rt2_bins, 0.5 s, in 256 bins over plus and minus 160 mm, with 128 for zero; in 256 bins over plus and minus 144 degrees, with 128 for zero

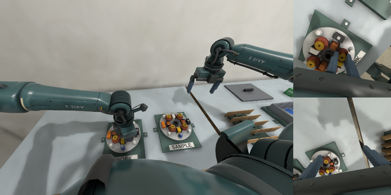R 380 -432 976, 1 1 -100, -36 -93 -1, 110. L 326 -29 876, 1 0 -100, -100 -7 -1, 21. Base. Camera 107 -29 1295, 69 -26 -68, -35 -94 0

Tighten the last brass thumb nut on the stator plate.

0 128 128 128 128 128 128 0 128 128 128 128 128 154 172 128 128 128
